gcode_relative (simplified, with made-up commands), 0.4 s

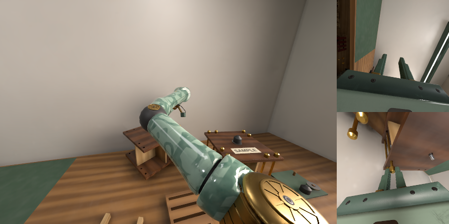R 563 -615 989, 62 13 -78, -22 98 0, 15. L 532 475 1007, 77 -63 0, 0 1 100, 34. Base. Head -60 18. Camera 195 -81 1244, 48 -83 -30, -87 -50 0

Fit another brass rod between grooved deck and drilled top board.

T1 G91 G1 X0.4 Y0.1 Z-14.4 A0.0 B0.0 C0.0 S0.0
